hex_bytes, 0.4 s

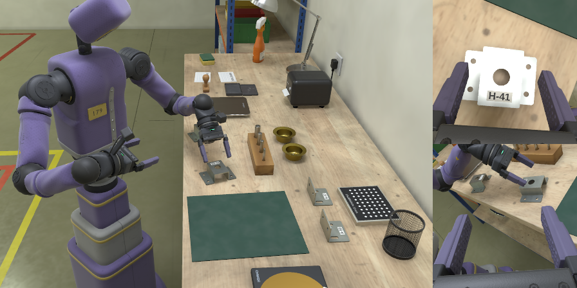R -179 591 932, 63 18 76, 69 31 -65, 68. L 11 726 1120, 26 71 -65, -93 0 -38, 68. Camera 1699, 1 52 85, 100 -1 0

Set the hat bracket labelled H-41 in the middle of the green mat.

8008008008008008000006D37FD9A8800800800000
